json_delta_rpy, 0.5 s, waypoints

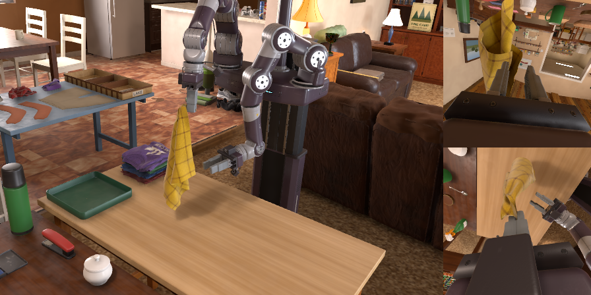R 514 -6 1257, 8 3 -100, -90 -43 -8, 3. L 443 26 1021, 96 -25 -13, 25 97 1, 32. Base. Camera 1546 858 1711, -75 -53 -40, -60 80 5

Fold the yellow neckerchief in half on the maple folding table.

{"right": {"position": {"x": -0.3, "y": 0.2, "z": 0.1}, "rotation": {"roll": 0.8, "pitch": 0.6, "yaw": -7.6}}, "left": {"position": {"x": 16.6, "y": -8.9, "z": 9.2}, "rotation": {"roll": -0.9, "pitch": -3.2, "yaw": 2.6}, "grip": 0.30}}
